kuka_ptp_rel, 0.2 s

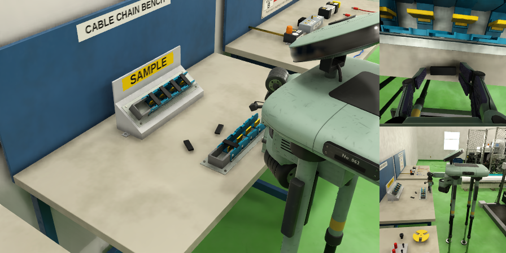R joints 117 98 -71 141 -69 95 11, 429 -198 24, 0 0 -100, 27 -96 -1, 73. Torso joints 602. Base. Camera -277 866 930, 60 -57 -56, -69 -72 0

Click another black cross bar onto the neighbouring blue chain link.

PTP_REL {A1 -0.01, A2 0.02, A3 0.05, A4 -0.03, A5 0.08, A6 0.03, A7 0.00}
GRIP(45.1)
